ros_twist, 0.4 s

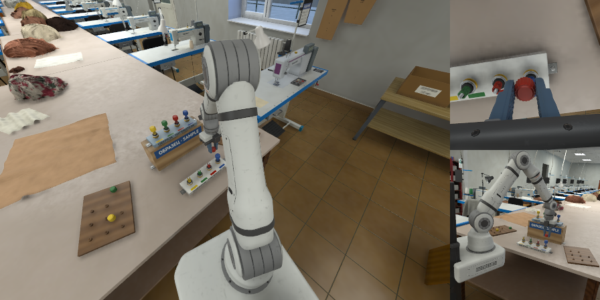R 541 -102 120, 0 0 -100, 24 -97 0, 26. Base. Camera -5 113 730, 61 -32 -73, -46 -89 0

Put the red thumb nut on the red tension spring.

twist: {linear: {x: -0.081, y: 0.096, z: -0.054}, angular: {x: -0.01, y: 0.01, z: 0.11}}
gripper: {position: 0.013}
cmd_vel: {linear: {x: 0.000, y: 0.000}, angular: {z: 0.000}}
